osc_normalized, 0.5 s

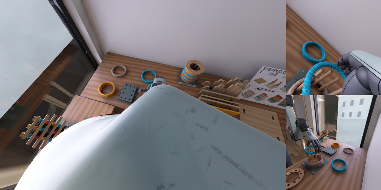R 175 -422 992, -7 -6 -100, 31 -95 4, 115, tips 20 -32 137, 27 136 142, 5 138 142, -16 133 142. Base. Head -57 64. Camera 63 -52 1672, 24 -37 -90, -84 -54 0

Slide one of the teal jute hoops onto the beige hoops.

[-0.002, -0.004, -0.226, -0.003, 0.016, 0.000, -1.00, 0.001, 0.007, 0.005, 0.000, 0.000, 0.000, 0.000, -0.006, -0.001, 0.000, -0.006, 0.003, 0.000, 0.000, 0.000, 0.000, 0.000]
